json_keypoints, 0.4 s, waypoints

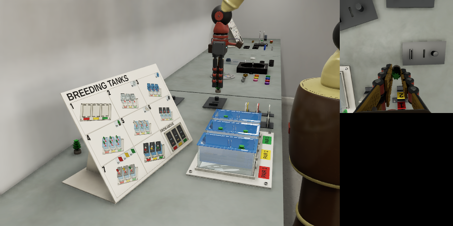R 507 -61 136, 1 -1 -100, 0 -100 1, 19. Base. Camera 299 1265 479, 29 -89 -34, -95 -31 -1
{"arm": {"points": [506.0, -60.1, 255.8, 506.6, -41.7, 135.6, 506.7, -80.5, 135.9]}, "base": [0.0, 0.0, 0.000]}

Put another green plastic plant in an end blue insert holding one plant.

{"arm": {"points": [434.3, 63.0, 278.1, 434.1, 78.9, 158.2, 434.2, 48.7, 158.0]}, "base": [0.0, -0.2, 0.000]}
